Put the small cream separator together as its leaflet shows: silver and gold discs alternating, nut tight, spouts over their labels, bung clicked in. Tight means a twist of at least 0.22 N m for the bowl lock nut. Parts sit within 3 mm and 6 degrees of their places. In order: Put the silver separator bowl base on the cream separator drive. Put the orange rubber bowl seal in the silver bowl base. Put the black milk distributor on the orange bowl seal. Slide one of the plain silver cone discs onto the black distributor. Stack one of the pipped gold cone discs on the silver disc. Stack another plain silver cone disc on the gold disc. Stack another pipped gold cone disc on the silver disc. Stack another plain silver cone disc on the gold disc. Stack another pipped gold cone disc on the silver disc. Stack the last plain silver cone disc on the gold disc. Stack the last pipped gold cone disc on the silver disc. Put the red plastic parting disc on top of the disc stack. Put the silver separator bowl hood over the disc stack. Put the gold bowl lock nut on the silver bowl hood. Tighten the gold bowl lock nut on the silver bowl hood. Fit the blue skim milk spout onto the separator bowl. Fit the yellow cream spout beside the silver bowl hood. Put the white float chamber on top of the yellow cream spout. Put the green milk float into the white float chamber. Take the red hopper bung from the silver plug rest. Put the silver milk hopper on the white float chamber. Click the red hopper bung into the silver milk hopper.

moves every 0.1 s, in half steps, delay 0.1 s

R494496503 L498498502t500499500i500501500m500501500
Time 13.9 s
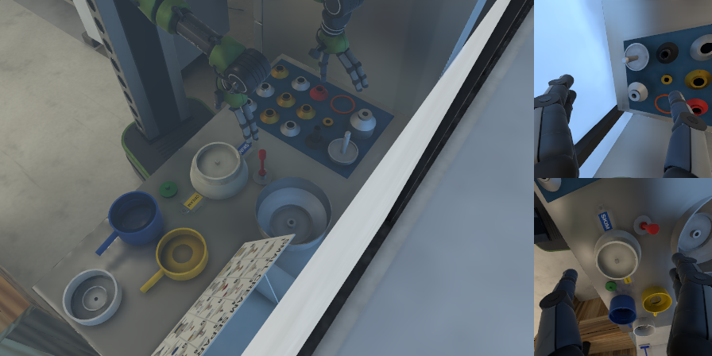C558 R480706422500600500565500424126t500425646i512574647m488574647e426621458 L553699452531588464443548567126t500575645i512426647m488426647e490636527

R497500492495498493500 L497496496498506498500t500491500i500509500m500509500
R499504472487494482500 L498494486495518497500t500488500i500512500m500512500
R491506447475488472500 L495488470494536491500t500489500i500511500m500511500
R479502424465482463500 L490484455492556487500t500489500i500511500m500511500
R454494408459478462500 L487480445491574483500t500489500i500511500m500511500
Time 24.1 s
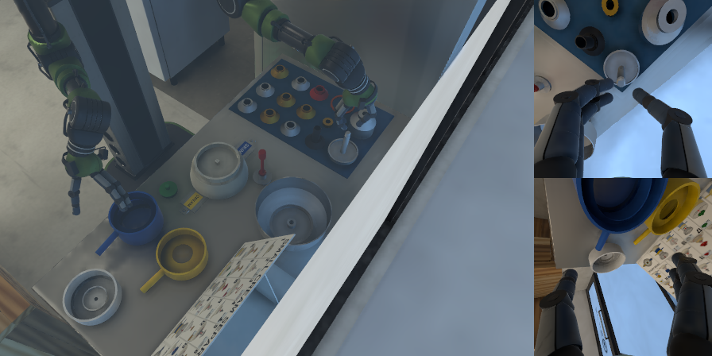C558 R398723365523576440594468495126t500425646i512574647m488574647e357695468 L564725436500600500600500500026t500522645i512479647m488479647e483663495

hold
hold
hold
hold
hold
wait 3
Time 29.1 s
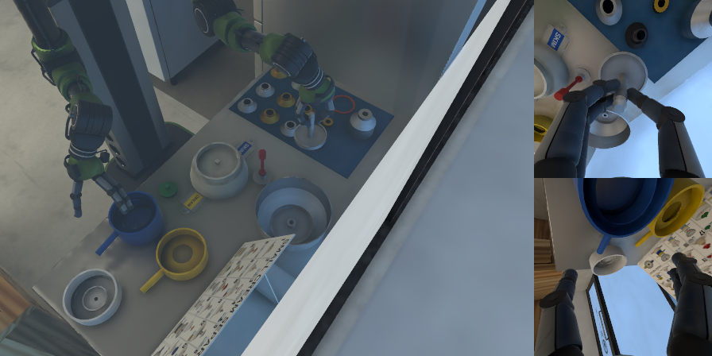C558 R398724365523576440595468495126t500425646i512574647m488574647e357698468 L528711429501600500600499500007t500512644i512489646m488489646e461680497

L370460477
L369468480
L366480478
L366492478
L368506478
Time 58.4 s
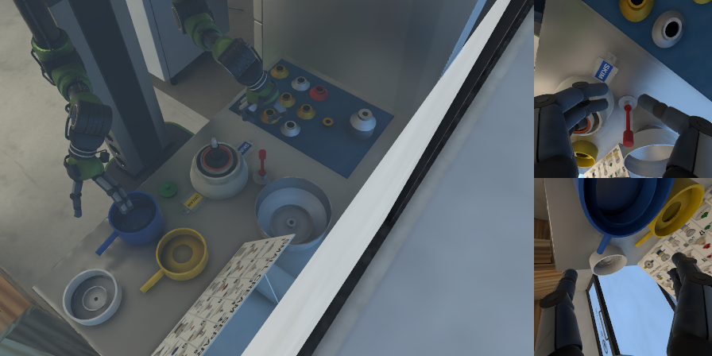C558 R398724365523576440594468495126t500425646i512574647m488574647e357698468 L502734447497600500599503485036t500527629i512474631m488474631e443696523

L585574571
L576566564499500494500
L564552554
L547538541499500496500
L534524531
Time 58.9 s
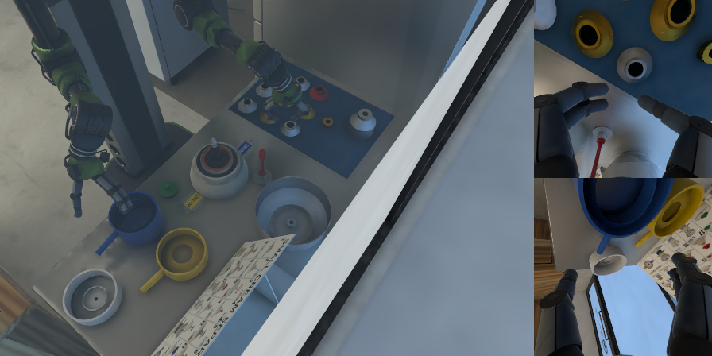C558 R398724365523576440594468495126t500425646i512574647m488574647e357698468 L519748460499600499599501485036t500527629i512474631m488474631e445696528

L519512519
hold
hold
hold
hold
hold
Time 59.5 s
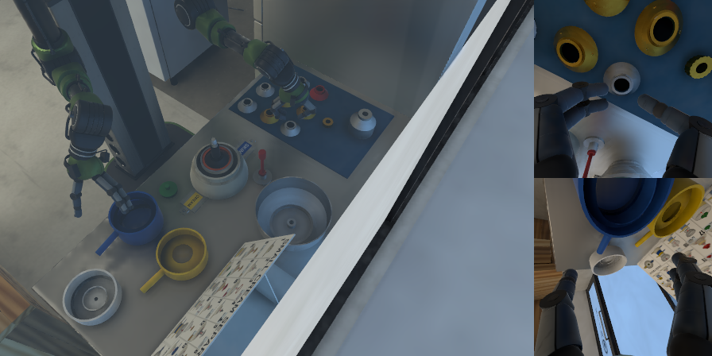C558 R398724365523576440594468495126t500425646i512574647m488574647e357698468 L522751463500600499599500485036t500527629i512474631m488474631e445697528

hold
L498500500
hold
hold
L500498500
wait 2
L498518500
L498536500
L498548500
L500544500
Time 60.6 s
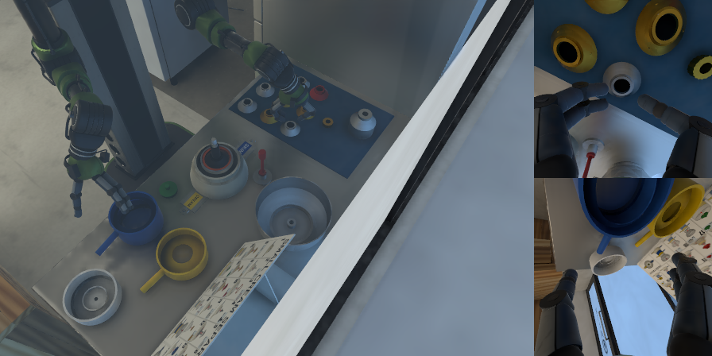C558 R398724365523576440594468495126t500425646i512574647m488574647e357698468 L522755463500600500599500485036t500527629i512474631m488474631e445696528

L500530500
hold
hold
Lt500496500i500505500m500505500
Lt500495500
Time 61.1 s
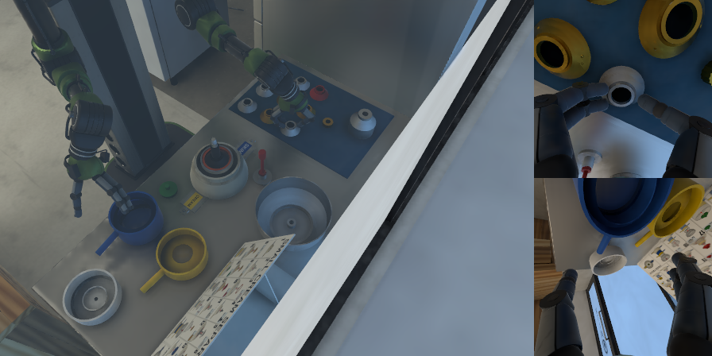C558 R398724365523576440594468495126t500425646i512574647m488574647e357698468 L523760463500600499599500485035t500527629i512475631m488475631e446696528

Lt500495500i500505500m500505500
Lt500495500i500499500m500505500
Lt500495500m500505500
Lt500501500m500502500
L498500502t500499499i500504499m500502498
Lt500498498m500503497
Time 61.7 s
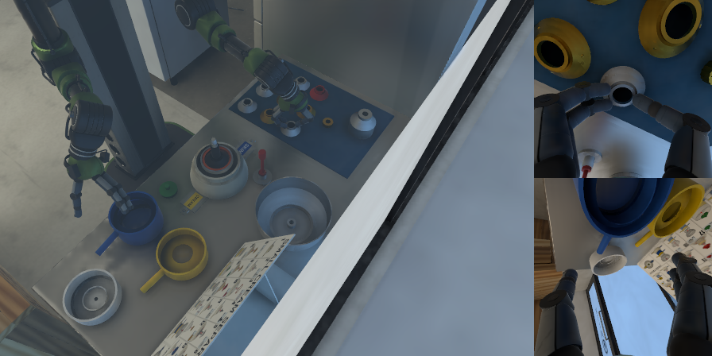C558 R398724365523576440594468495126t500425646i512574647m488574647e357698468 L522759463500600499599500485026t500521630i512477631m488480632e446696528

Lm500503498
Li500503499
Li500502499m500502499
hold
Lt500500501
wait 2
L498496502t500499500
L498488500m500502500
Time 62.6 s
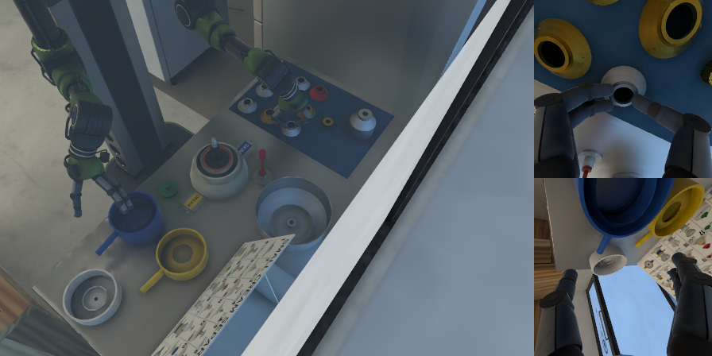C558 R398724365523576440594468495126t500425646i512574647m488574647e357698468 L522759463500600499599500485022t500519628i512480630m488481630e445696528

L488466492
L474442480i500501500
L454420465
L435408454
L424404444
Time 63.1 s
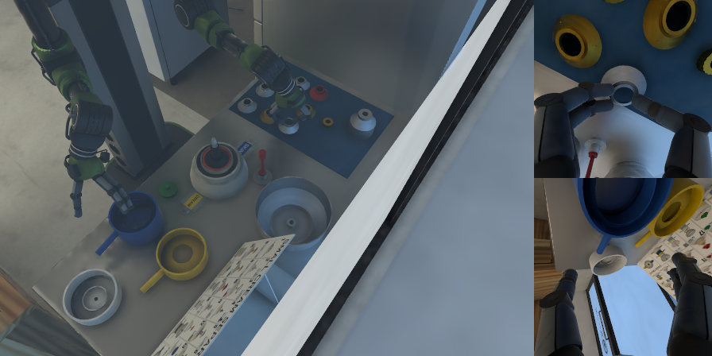C558 R398724365523576440595468495126t500425646i512574647m488574647e357698468 L518749459500600499599499485022t500520629i512481630m488481631e444697527

L419406439i500502500m500502499
L416410435t500498500
L413412431t500498499
L411416430t500497499i500502499m500502499
L409420430
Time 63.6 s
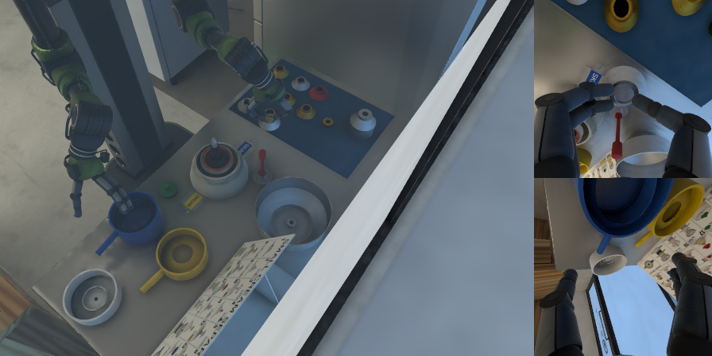C558 R398724365523576440595468495126t500425646i512574647m488574647e357698468 L500730445501600499599499485022t500520629i512481631m488482630e442695521

L407426429
L404432427
L402440425
L403450427t500498499
L412466434
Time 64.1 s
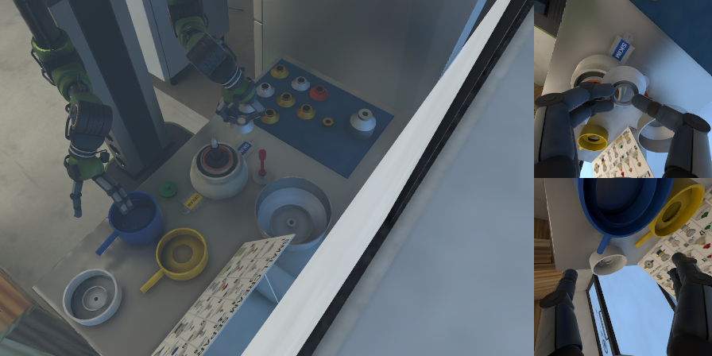C558 R398724365523576440594468495126t500425646i512574647m488574647e357698468 L480715429501600499599499485021t500520629i512481631m488482630e440691507

L424480444
L442492457
L459500470500500500500
hold
L491500495
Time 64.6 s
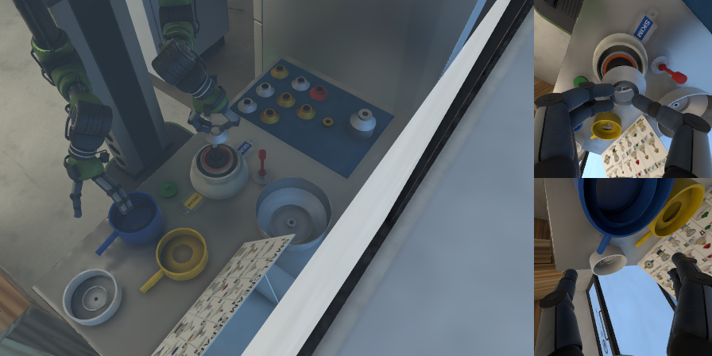C558 R398724365523576440594468495126t500425646i512574647m488574647e357698468 L466712418501600500599499485021t500520629i512481630m488482630e436688500

L498498500
hold
hold
L496524501500500498500
L494550501499500494500
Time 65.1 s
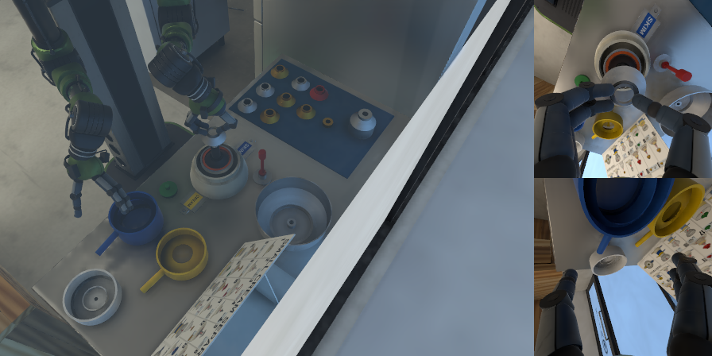C558 R398724365523576440594468495126t500425646i512574647m488574647e357698468 L465713417501600500599499485022t500520629i512481630m488482630e436688500

L494576501
L496584503
L499588504
L499584504500500500500
L499572504t500497499
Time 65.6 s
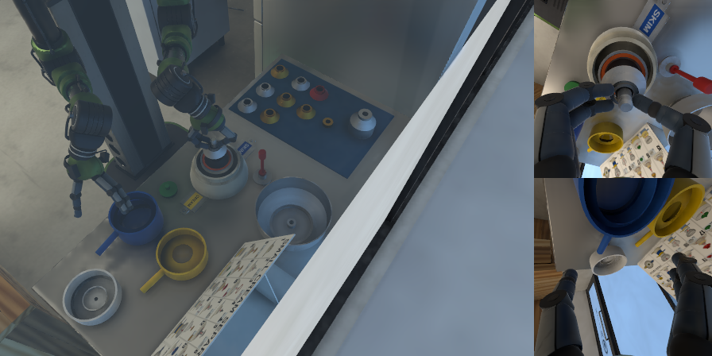C558 R398724365523576440594468495126t500425646i512574647m488574647e357698468 L465730417503600500599497485022t500520629i512481630m488482630e435690504

L498554502t500498500i500501500m500501500
L498532502t500499500
Lt500501500i500499500m500499500
L498504502t500502500i500498500m500498500
Lt500503500i500496500m500496500
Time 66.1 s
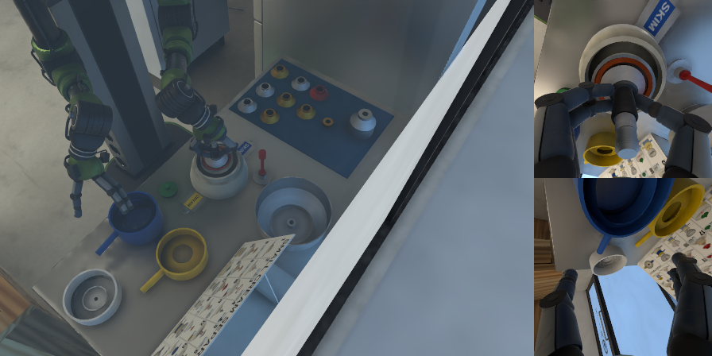C558 R398724365523576440594468495126t500425646i512574647m488574647e357698468 L465738417503600500599497485024t500522629i512480631m488481630e435690505

hold
Lt500502500
hold
Lm500499500
Lm500499500
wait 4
L501498504
hold
hold
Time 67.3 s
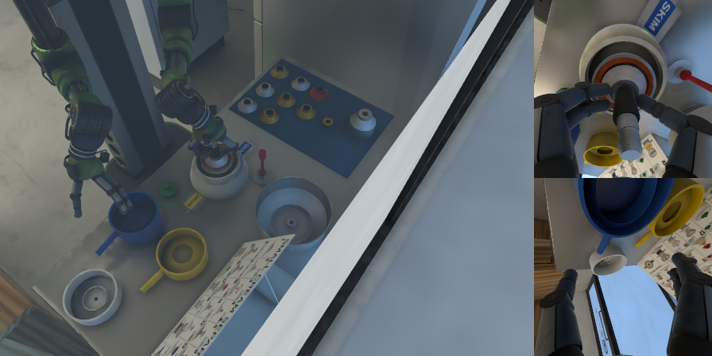C558 R398724365523576440594468495126t500425646i512574647m488574647e357698468 L465738417503600500599497485031t500525629i512477631m488477631e435691505

hold
L500480502
L500460502
L500426502
L503404506t500503500i500497500m500497500
L509394517
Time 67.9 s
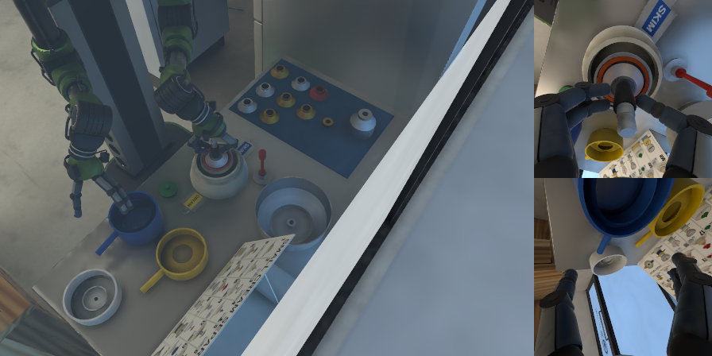C558 R398724365523576440594468495126t500425646i512574647m488574647e357698468 L465730417503600500599497485031t500525629i512477631m488477631e435690504

L522406535t500502500
L539444562
L557482586
L566518600500500502500
L568540602
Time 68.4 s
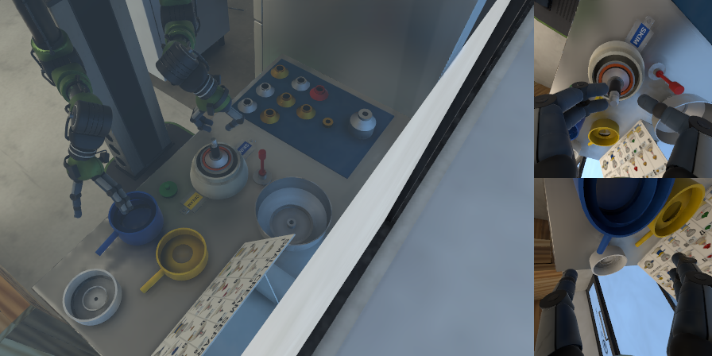C558 R398724365523576440594468495126t500425646i512574647m488574647e357698468 L472716428503600500599497485036t500527629i512474631m488474631e437693512

L566556600
L565564597
L563568595500502500500
L562570593
L562572593
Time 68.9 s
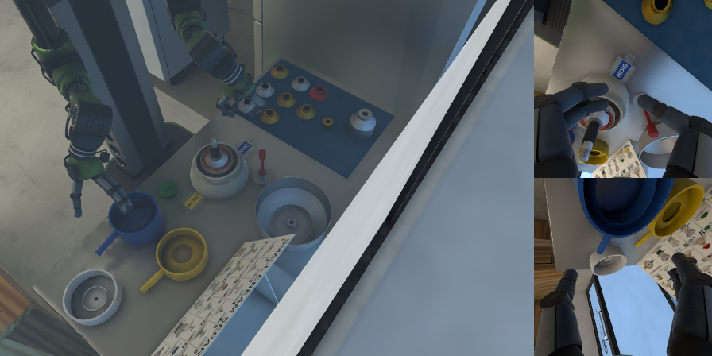C558 R398724365523576440594468495126t500425646i512574647m488574647e357698468 L486729448502600499599498485036t500527629i512474631m488474631e436698530

L562572593500500500500
L560572591
L555568586500500500500
L549560575500500500500
L541548564
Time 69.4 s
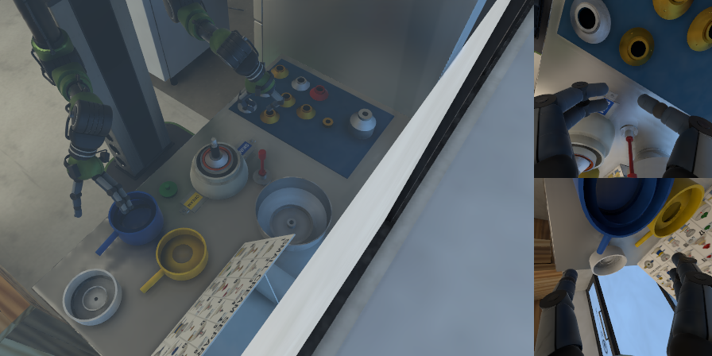C558 R398724365523576440594468495126t500425646i512574647m488574647e357698468 L499744468501600499599499484036t500527629i512474631m488474631e432699541

L533534549500500500500
L522522537
L512510522
hold
hold
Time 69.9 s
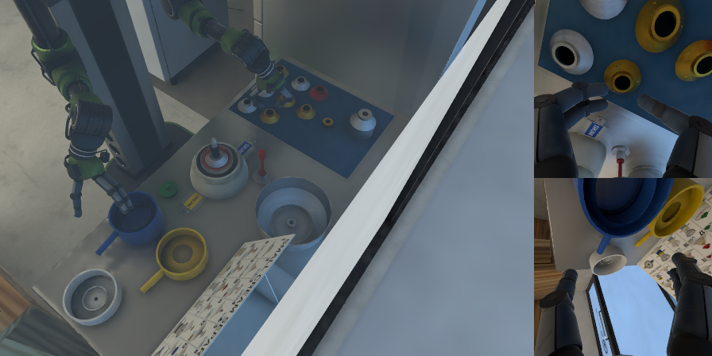C558 R398724365523576440594468495126t500425646i512574647m488574647e357698468 L505751476500600499599500484036t500527629i512474631m488474631e430699544

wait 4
L500498500
hold
hold
L498500500
hold
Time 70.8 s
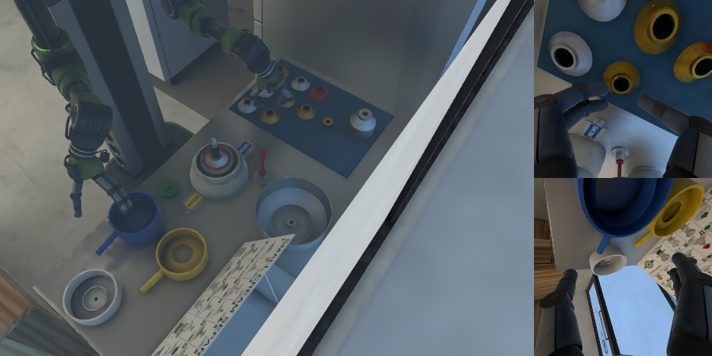C558 R398724365523576440594468495126t500425646i512574647m488574647e357698468 L505751476500600500599500484036t500527629i512474631m488474631e430699544

hold
L498518500
L498536502
L498550502
L498546502
L498532500
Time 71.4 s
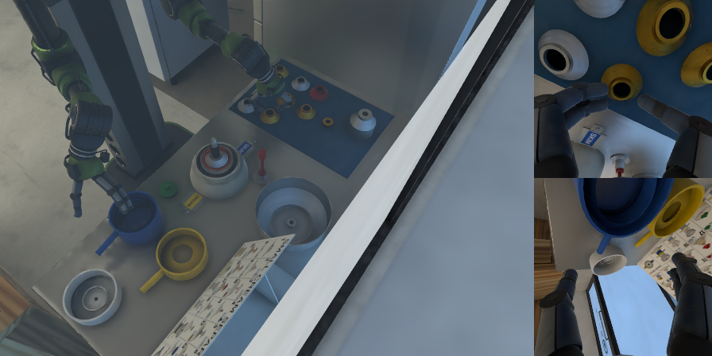C558 R398724365523576440594468495126t500425646i512574647m488574647e357698468 L505758476500600500599500484036t500527629i512474631m488474631e430699544

hold
hold
Lt500496500i500504500m500504500
Lt500495500i500505500m500505500
Lt500495500i500505500m500505500
Lt500495500i500500499m500505500
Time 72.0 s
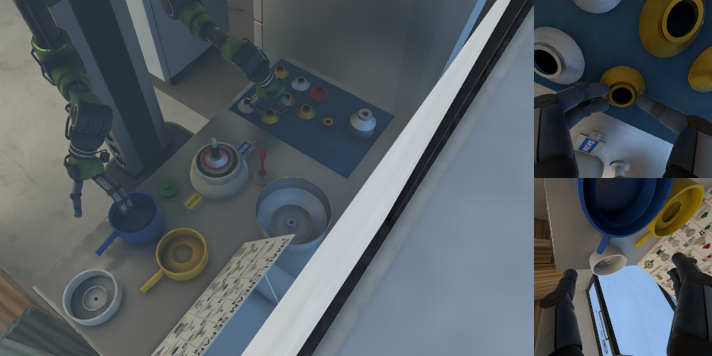C558 R398724365523576440594468495126t500425646i512574647m488574647e357698468 L505760476500600500599500484029t500524629i512477631m488477631e430699544

Lt500501500i500499500m500505500
Lt500501500m500505500
Lt500498499i500502500m500501499
Lt500495498i500504499m500501499
hold
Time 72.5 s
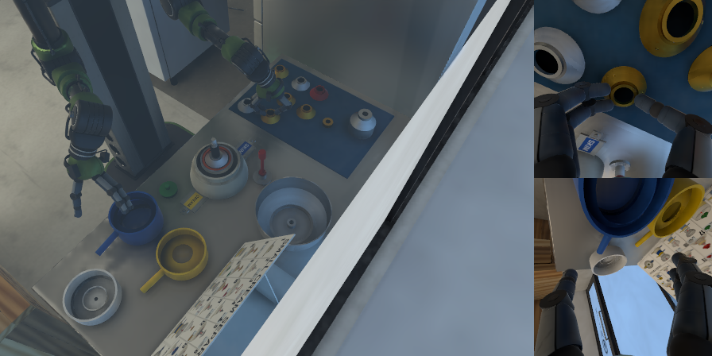C558 R398724365523576440594468495126t500425646i512574647m488574647e357698468 L505760476500600500599499484026t500522629i512478631m488481631e430699544

Lt500497499m500502499
Lt500498500
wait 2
L498496502
L496490501m500503499
L488472488t500498500
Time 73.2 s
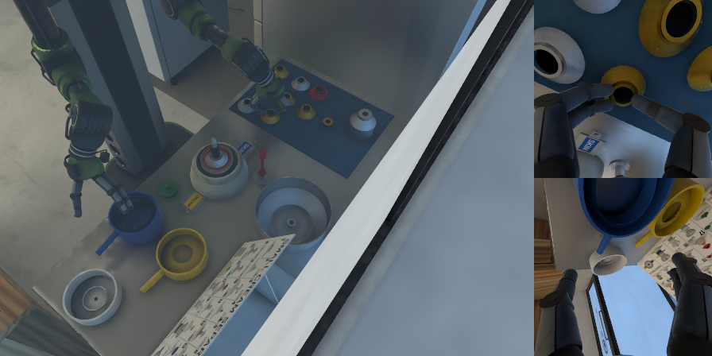C558 R398724365523576440594468495126t500425646i512574647m488574647e357698468 L505759476500600500599500484022t500519628i512480630m488481631e430699544

L479450471t500499500m500502499
L465428449
L452416431t500498499i500501500
L444410420
L441408415
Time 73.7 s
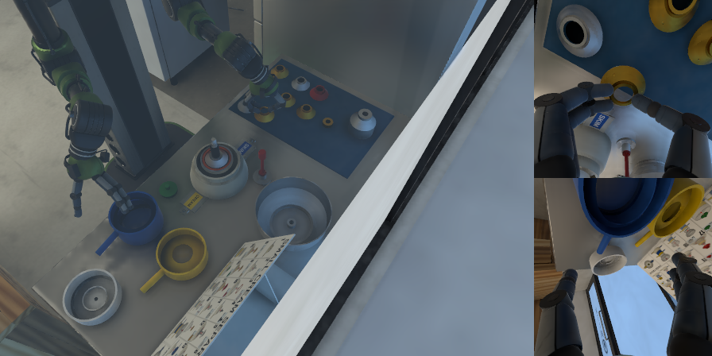C558 R398724365523576440594468495126t500425646i512574647m488574647e357698468 L498745465501600499599499484022t500519629i512480630m488481631e433699540

L441410415t500497499i500502500
L439412413
L439414413
L436416411i500502499m500503499
L436420409500498502500m500502500
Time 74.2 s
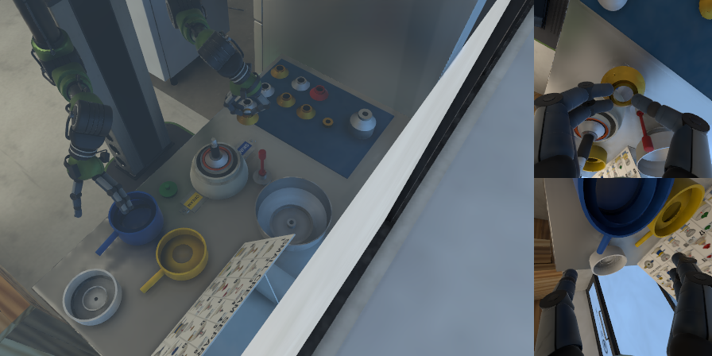C558 R398724365523576440595468495126t500425646i512574647m488574647e357698468 L485726446501600500599499484022t500519629i512480631m488481631e437697526

L436424407t500498499
L435432405i500501499
L436440407
L439456417
L447472428
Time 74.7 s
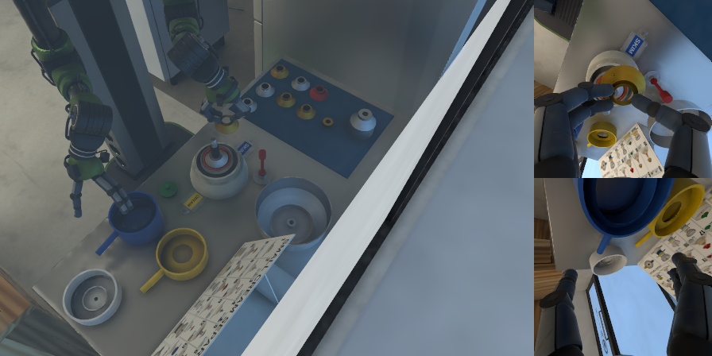C558 R398724365523576440594468495126t500425646i512574647m488574647e357698468 L471712426500600500599500485022t500519629i512480630m488481631e438691506

L460492446
L474504464
L485506482
hold
L498500500
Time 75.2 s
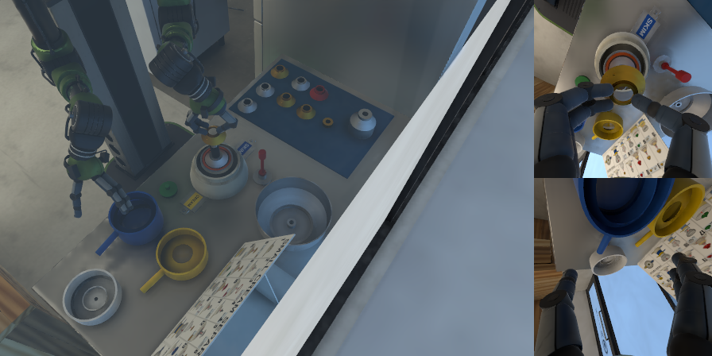C558 R398724365523576440594468495126t500425646i512574647m488574647e357698468 L465712418500600500599500485022t500519629i512480630m488481631e436688500

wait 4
L501498504
hold
hold
L498522502497500496500
L496548501495500495500
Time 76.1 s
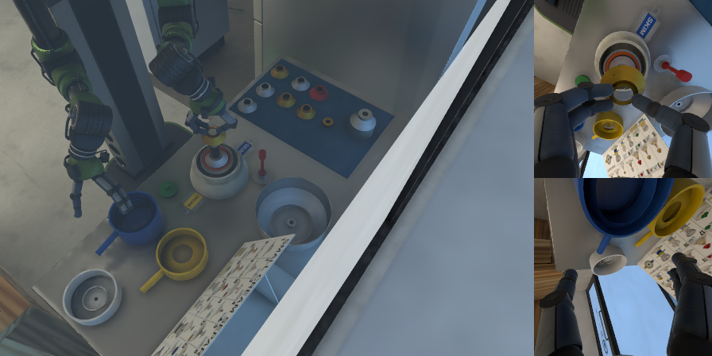C558 R398724365523576440594468495126t500425646i512574647m488574647e357698468 L466713418500600499599499485022t500519629i512480630m488481631e436688500

L496572503
L498582502
L500582502
L498580502
L498564502
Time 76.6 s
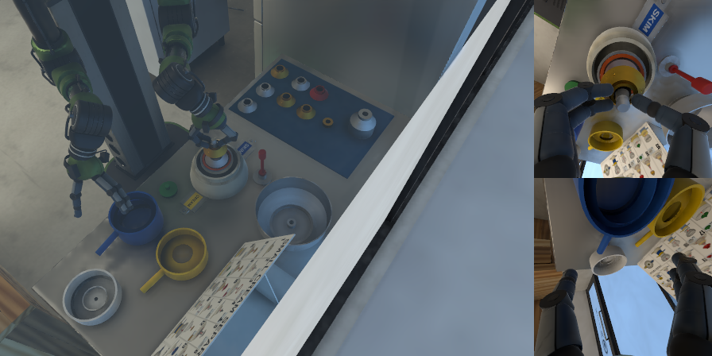C558 R398724365523576440594468495126t500425646i512574647m488574647e357698468 L465730417502600498599497485022t500519629i512480630m488481631e435690505

L498550502i500501500m500501499
L499530504t500499500m500501500
Lt500501500i500499500m500499500
Lt500503500i500498500m500498500
Lt500504500i500496500m500497500
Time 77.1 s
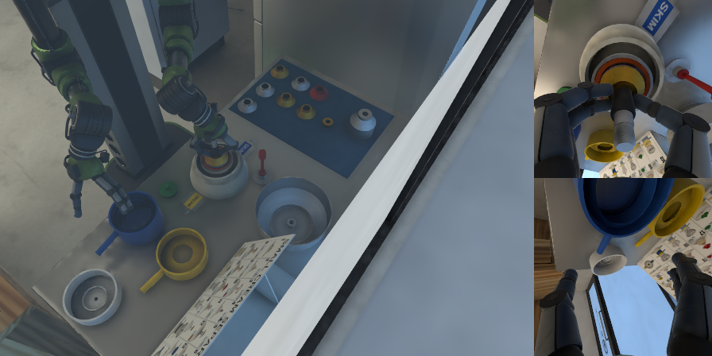C558 R398724365523576440594468495126t500425646i512574647m488574647e357698468 L465736417502600498599497485024t500520629i512479630m488480631e435691506

Li500498500m500497500
Lt500503500
L500498502m500498499
Lm500499499
hold
Li500499500
Lt500500501
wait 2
L500482502
L500460502
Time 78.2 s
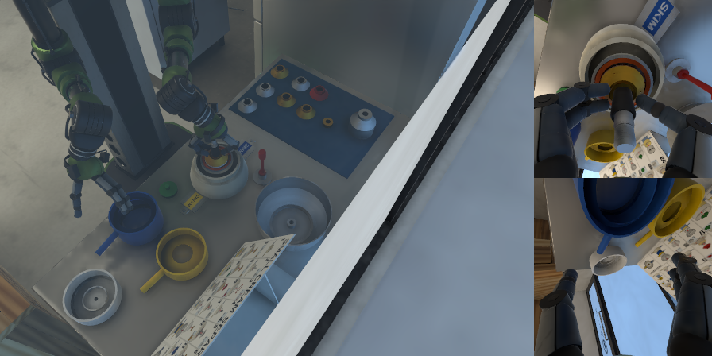C558 R398724365523576440594468495126t500425646i512574647m488574647e357698468 L465736417502600498599497485031t500525630i512476630m488476631e435691506

L500428502
L501406508t500503500i500498500m500498500
L507402527
L513416553
L522454583
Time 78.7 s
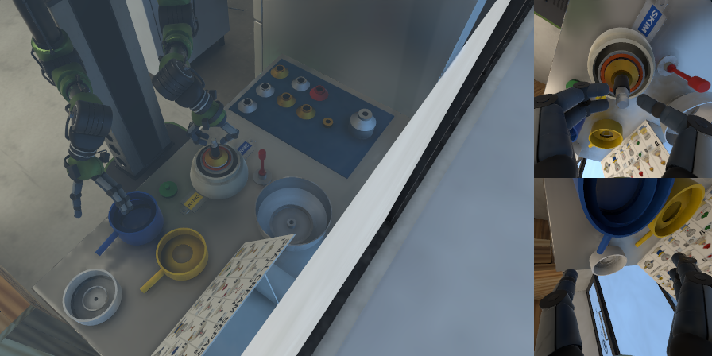C558 R398724365523576440594468495126t500425646i512574647m488574647e357698468 L466720419502600497599497485035t500527630i512475631m488475631e436691506

L530488606
L534522620502500502500
L535538622
L532552620
L532558616
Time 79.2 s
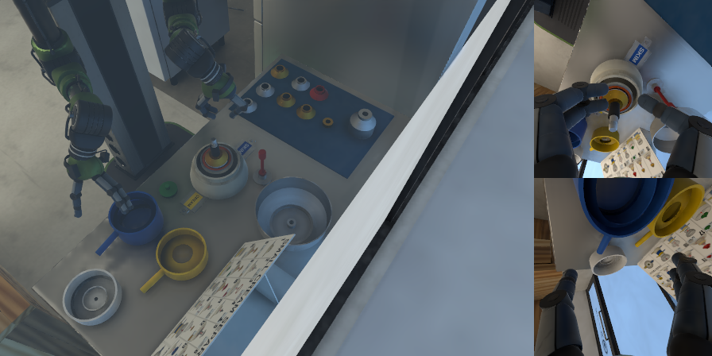C558 R398724365523576440594468495126t500425646i512574647m488574647e357698468 L472721442502600498599498485036t500527630i512474631m488474631e435697526

L531562612502502500500
L531566610
L531568610
L530570608502500500500
L528570605
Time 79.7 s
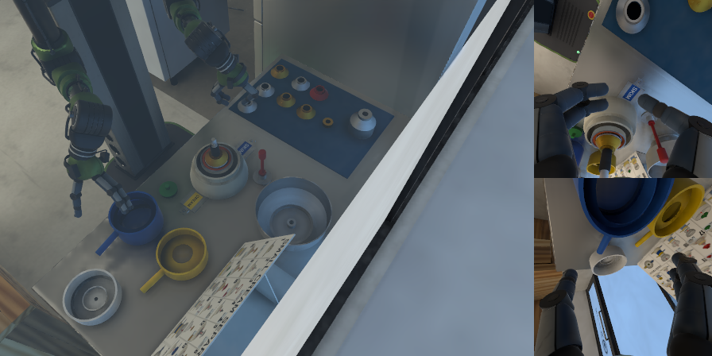C558 R398724365523576440594468495126t500425646i512574647m488574647e357698468 L479735466501600499599499484036t500527630i512474631m488474631e428699549

L527568599
L523560585500500500500
L518552572
L513538553500500500500
L509528539
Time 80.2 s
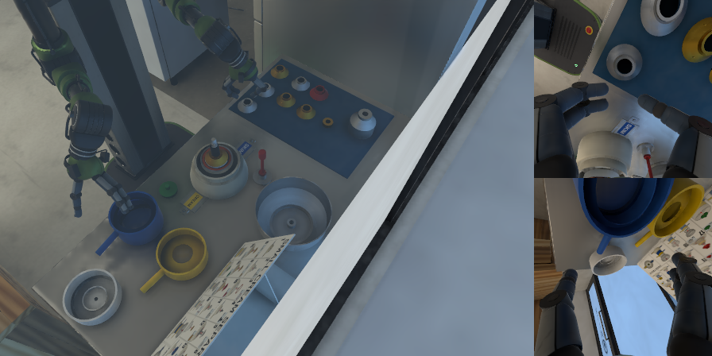C558 R398724365523576440594468495126t500425646i512574647m488574647e357698468 L485748485500600499599499484036t500527630i512474631m488474631e419697561

L504514522
L502506510
hold
hold
hold
hold
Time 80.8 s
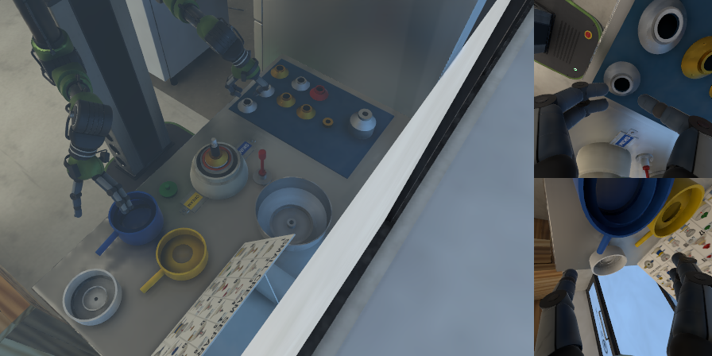C558 R398724365523576440594468495126t500425646i512574647m488574647e357698468 L486751488501600499599499484036t500527630i512474631m488474631e418697562

hold
L498500500
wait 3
L500518500
L500536500
L500548500
L498546500
L498532500
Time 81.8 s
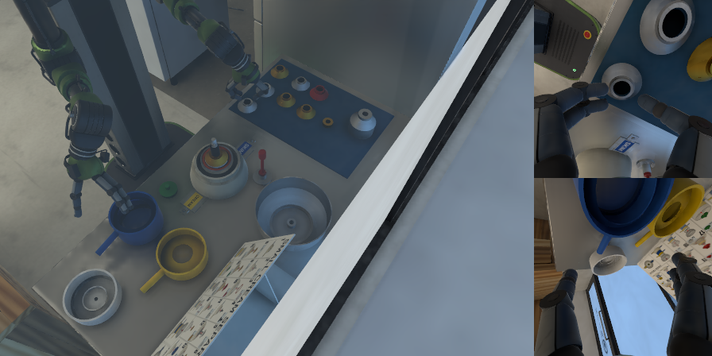C558 R398724365523576440594468495126t500425646i512574647m488574647e357698468 L486757488501600499599499484036t500527630i512474631m488474631e418697561

hold
hold
Lt500495500i500504500m500504500
Li500505500m500505500
Lt500494500i500505500m500505500
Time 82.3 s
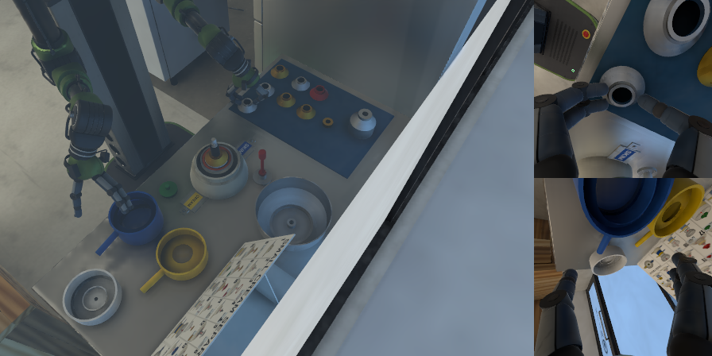C558 R398724365523576440594468495126t500425646i512574647m488574647e357698468 L485760488501600499599499484033t500525630i512476631m488476631e418697561

Lt500494500i500499500m500505500
Lt500499499i500500499m500501500
Lt500497498i500502499m500502499
hold
Li500503500m500503499
hold
Lm500501499
hold
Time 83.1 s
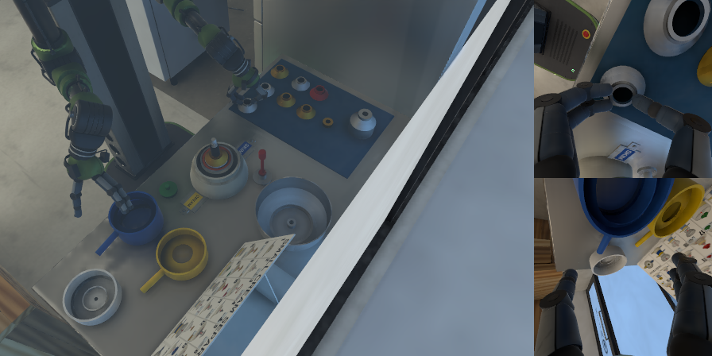C558 R398724365523576440594468495126t500425646i512574647m488574647e357698468 L485760488501600499599499484023t500520628i512479630m488480630e418697561

L500500502
hold
L500496502m500502500
L498488500
L496466487
L491442469
